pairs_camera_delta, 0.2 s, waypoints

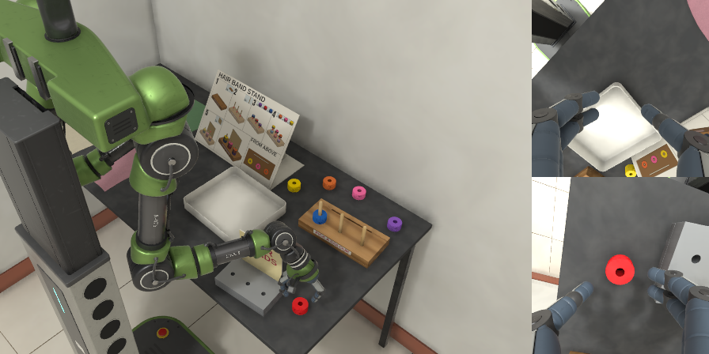R 101 340 1614, 0 72 69, -93 -26 27, 65, tips 0 -41 145, 12 41 147, -12 40 146. L -312 -52 1833, 0 73 68, -1 -68 73, 50, tips 0 34 145, 12 -33 146, -12 -33 146. Base. Camera 2214, 0 -73 -69

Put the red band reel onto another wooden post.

R: position x=+0 y=+3 z=+3 rotation rx=+0.0 ry=+0.1 rz=-0.1 grip=+1 thumb thumb_x=+0 thumb_y=+0 thumb_z=+0 index index_x=+0 index_y=+0 index_z=+0 middle middle_x=+0 middle_y=+0 middle_z=+0 | L: position x=+0 y=+0 z=+0 grip=-1 thumb thumb_x=+0 thumb_y=+0 thumb_z=+0 index index_x=+0 index_y=+0 index_z=+0 middle middle_x=+0 middle_y=+0 middle_z=+0 | base forward=+0 left=+0 turn_left=+0.0
